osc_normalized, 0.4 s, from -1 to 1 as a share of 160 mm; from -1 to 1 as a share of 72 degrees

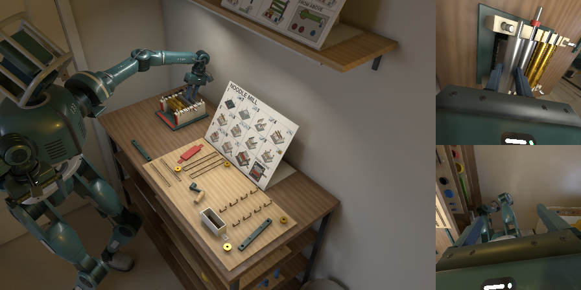R 281 -265 1114, -1 0 -100, -26 -97 0, 110. L 237 683 894, -19 -34 -92, -46 -80 39, 27. Base. Camera 961 -627 1854, -30 69 -65, 92 40 0

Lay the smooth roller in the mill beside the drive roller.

[0.000, 0.000, 0.000, 0.000, 0.000, 0.000, -1.00, 0.003, 0.003, 0.004, 0.000, -0.001, -0.007, 0.23, 0.000, 0.000, 0.000]
